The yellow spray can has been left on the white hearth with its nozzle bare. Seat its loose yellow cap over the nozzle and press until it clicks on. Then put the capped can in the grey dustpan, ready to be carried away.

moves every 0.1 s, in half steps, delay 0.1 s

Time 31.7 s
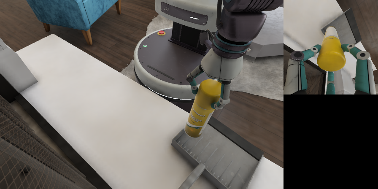C551 R542583316500600500595501469049t500470622i528516622m472516622e541492366

R584530458500480500500
R558552473500486500500
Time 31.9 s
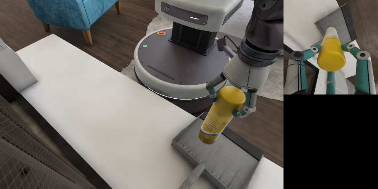C551 R552584311500600500597500476049t500470622i528516622m472516622e546496363

R530568487
R511566498498498499500
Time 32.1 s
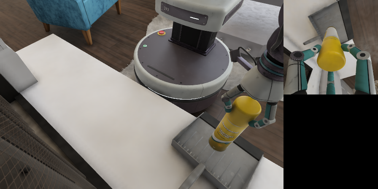C551 R559589307500600501598501482049t500470622i528516622m472516622e550503360

R502554504
R498538506
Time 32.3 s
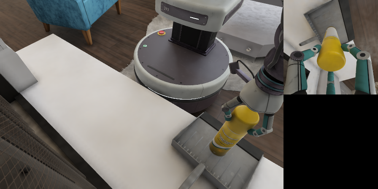C551 R560596306500600501599501483049t500470622i528516622m472516622e551509358

R498524506
R499510504
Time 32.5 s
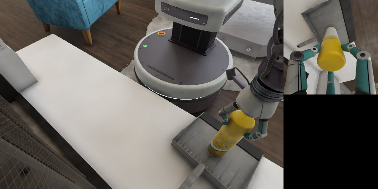C551 R560601306500600501599500483049t500470622i528516622m472516622e552511357

hold
hold
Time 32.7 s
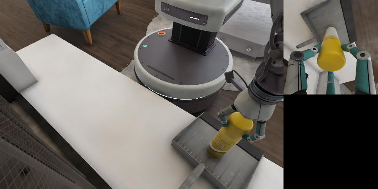C551 R560602306500600501599500483049t500470622i528516622m472516622e552512356

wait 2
R500498507
R498498509
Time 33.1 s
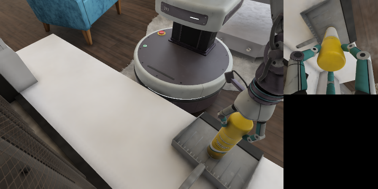C551 R560602306500600500599500483049t500470622i528516622m472516622e552512356

hold
hold
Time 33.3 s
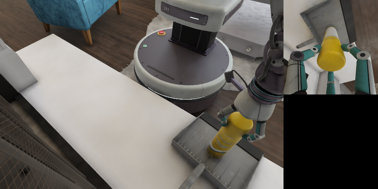C551 R560602307500600500599500483049t500470622i528516622m472516622e552512357

hold
R498500506
R500506507
R500510507
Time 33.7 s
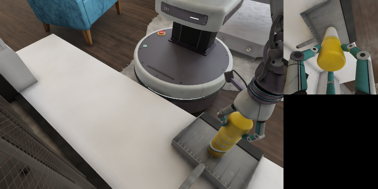C551 R560602307500600500599500483049t500470622i528516622m472516622e552512357

R499510504
R499510504
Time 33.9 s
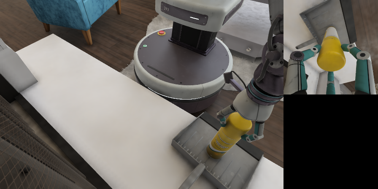C551 R560603307500600501599500483049t500470622i528516622m472516622e552512356

R499510504
R500510507
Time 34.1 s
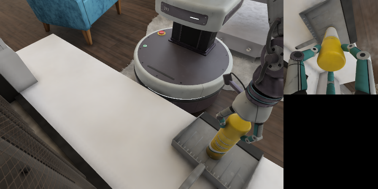C551 R560605307500600500599500483049t500470622i528516622m472516622e552513356

R500498507
hold
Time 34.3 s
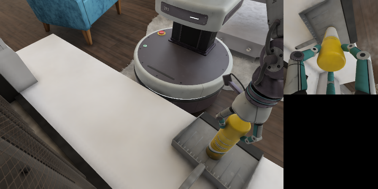C551 R560605307500600500599500483049t500470622i528516622m472516622e552514356

hold
hold
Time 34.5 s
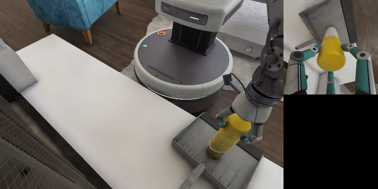C551 R560605307500600500599500483049t500470622i528516622m472516622e552513356

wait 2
R499502504t500519493i475486489m525486489
Rt500503499i495497499m505497499
R498504506t500498500i501501500m499501500
Rt500497500i503502500m497502500
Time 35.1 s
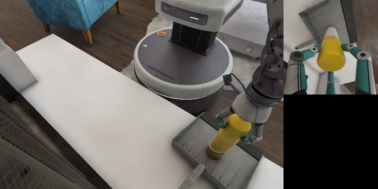C551 R560605307500600500599500483051t500470622i528516622m471516622e552514356

Rt500492500i506503500m494504500
Rt500479500i517510500m483510500
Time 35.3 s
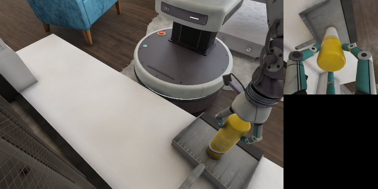C551 R560605307500600500599500483055t500467622i530517622m470517623e552514356

Rt500481501i514508501m486508501
R501496506t500489500m491505500
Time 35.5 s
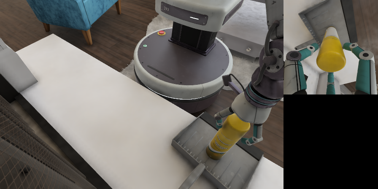C551 R560605307500600500599500483069t500459623i536521623m464521623e552514356

R501482506
R498466506
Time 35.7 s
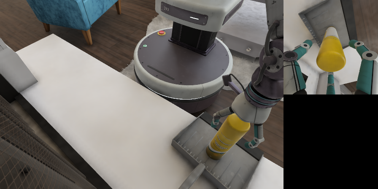C551 R560605307500600500599500483090t500448623i544526623m456526623e552514356

R498450506
R498436509t500500501
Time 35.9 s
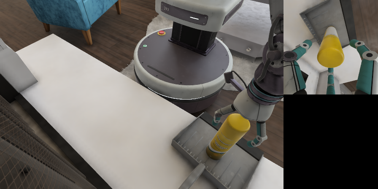C551 R560602307500600500599500483090t500448623i545526623m455526623e552511357

R497424518
R494420531
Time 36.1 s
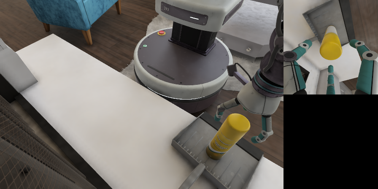C551 R560595307500600500599500483091t500448623i545526623m455526623e551507358

R492434551
R491454566
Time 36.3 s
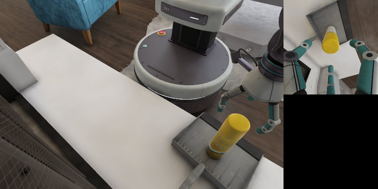C551 R560586309500600500599500483091t500448623i545526623m455526623e551500362

R491470563
R491478553
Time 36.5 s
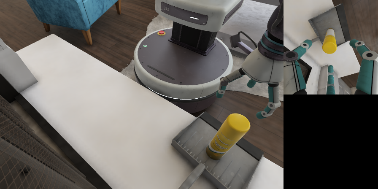C551 R559581316500600500599500483091t500448624i545526623m455526623e550492367

R493486540
R495492526
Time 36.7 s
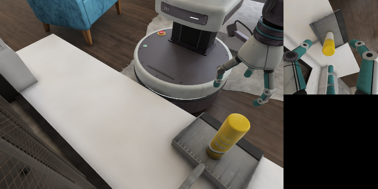C551 R558578321500600500599500483091t500448624i545526623m455526623e549487371

hold
hold
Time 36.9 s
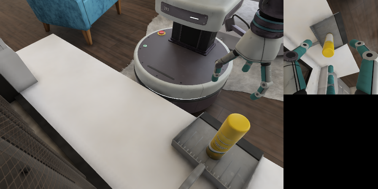C551 R557577324500600500599500483091t500448624i545526623m455526623e549485373

hold
R499500504
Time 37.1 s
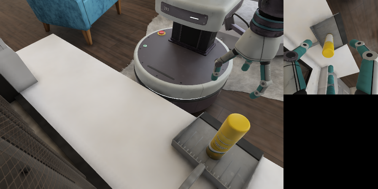C551 R557577324500600500599500483091t500448624i545526623m455526623e549485373

hold
hold
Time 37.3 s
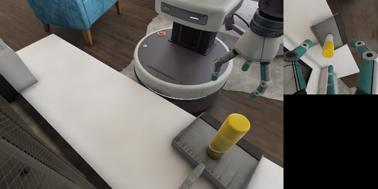C551 R557577324500600500599500483091t500448624i545526623m455526623e549485373

hold
hold
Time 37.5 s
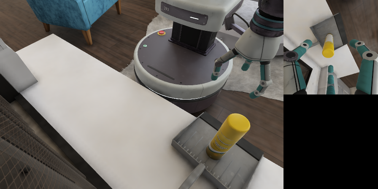C551 R557577324500600500599500483091t500448624i545526623m455526623e549485373

hold
hold
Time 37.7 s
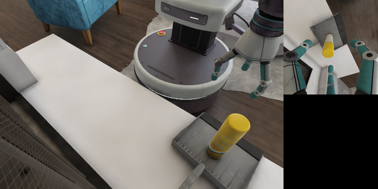C551 R557577324500600500599500483091t500448624i545526623m455526623e549485373

done
